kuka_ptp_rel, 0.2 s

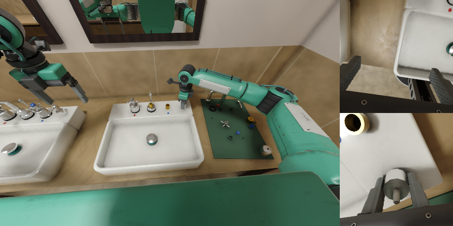R joints 75 31 -79 95 77 -94 -8, 606 -125 123, 0 -1 -100, 94 -35 0, 35. L joints 102 68 -77 122 -73 108 -123, 446 333 351, 0 0 -100, 0 -100 0, 110. Torso joints 643. Base. Camera 131 -5 629, 63 -5 -77, -8 -100 0

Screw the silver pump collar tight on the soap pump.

R: PTP_REL {A1 -1.50, A2 -0.35, A3 2.10, A4 -0.23, A5 -1.22, A6 -1.36, A7 22.75}
R: GRIP(31.5)
